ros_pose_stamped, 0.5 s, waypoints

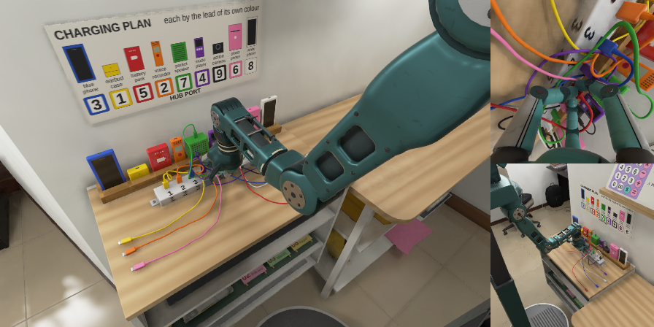R 555 22 46, 61 0 -79, 79 1 61, 4, tips 0 1 143, 12 7 152, -13 7 151. Base. Camera 10 283 592, 61 -42 -67, -55 -83 1
pose: {position: {x: 0.5549, y: 0.0220, z: 0.0455}, orientation: {x: 0.667, y: 0.672, z: 0.228, w: 0.227}}
gripper: {position: 0.0039}
thumb: {thumb_x: 0.0000, thumb_y: 0.0015, thumb_z: 0.1433}
index: {index_x: 0.0124, index_y: 0.0071, index_z: 0.1517}
middle: {middle_x: -0.0129, middle_y: 0.0075, middle_z: 0.1514}
base: {forward: 0.0000, left: 0.0000, turn_left: 0.000}

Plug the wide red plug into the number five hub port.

pose: {position: {x: 0.5548, y: 0.0220, z: 0.0412}, orientation: {x: 0.668, y: 0.674, z: 0.224, w: 0.222}}
gripper: {position: 0.0192}
thumb: {thumb_x: 0.0000, thumb_y: 0.0086, thumb_z: 0.1383}
index: {index_x: -0.0196, index_y: -0.0119, index_z: 0.1258}
middle: {middle_x: 0.0191, middle_y: -0.0105, middle_z: 0.1265}
